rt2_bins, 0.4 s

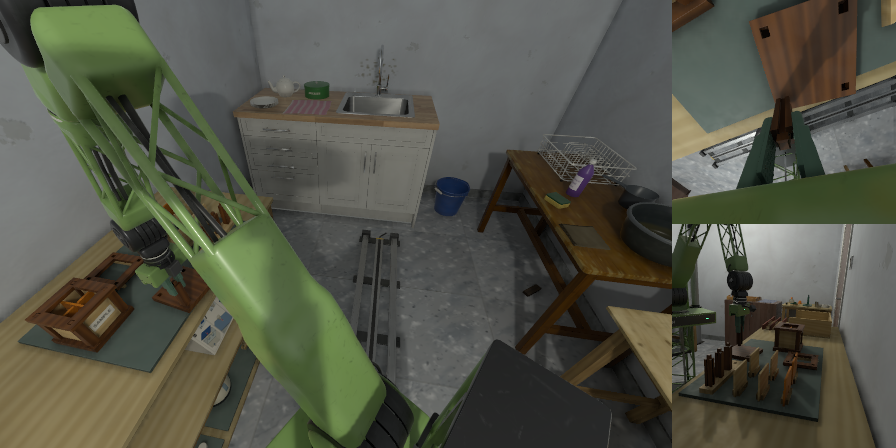R 668 67 98, 0 0 -100, 39 -92 0, 21. Base. Camera -4 132 767, 51 -57 -64, -74 -67 0

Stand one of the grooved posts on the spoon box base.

0 128 128 123 128 128 128 254 128 128 128
